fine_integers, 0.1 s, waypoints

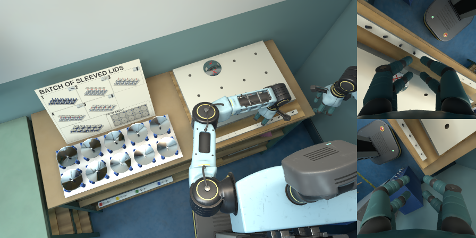R 398 -302 1005, 0 0 -100, 94 -35 0, 25, tips 18 -21 131, 19 21 131, -19 21 131, -19 -21 131. L 413 -96 894, -1 1 -100, -70 71 1, 14, tips 19 15 131, 19 -15 131, -19 -15 131, -19 15 131. Base. Camera 0 321 2057, 35 -4 -93, -10 -99 0
39767,-30191,100514,-25832,-17841,12,2528,1825,-2067,13066,1857,2081,13077,-1857,2060,13150,-1857,-2058,13080,41270,-9629,89435,11940,-28982,-199,1427,1891,1498,13115,1857,-1549,13133,-1857,-1499,13145,-1857,1489,13100,0,0,0

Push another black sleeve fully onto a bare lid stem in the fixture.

39781,-30073,100545,-25713,-17846,-72,2560,1863,-2061,13081,1857,2102,13082,-1857,2050,13155,-1857,-2089,13087,41421,-10400,87971,11897,-29091,-80,1333,1895,1558,13026,1857,-1556,13129,-1857,-1422,13055,-1857,1404,13045,-3,-23,-8
